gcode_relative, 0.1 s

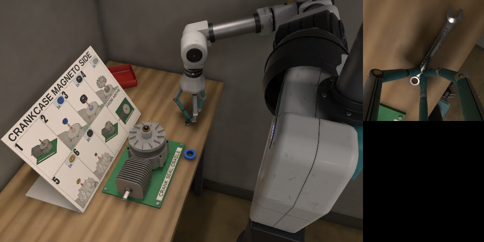R 309 -430 14, 0 -1 -100, -100 2 0, 2, tips 0 -13 197, 4 3 198, -4 3 198. Base. Camera 81 346 815, 23 -67 -71, -94 -33 0

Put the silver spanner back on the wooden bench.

G91 G1 X0.0 Y0.0 Z0.0 A0.0 B0.0 C0.0 S27.4
M100 (thumb) 0.0 -1.9 0.4
M100 (index) 1.3 0.6 0.4
M100 (middle) -1.1 0.6 0.3
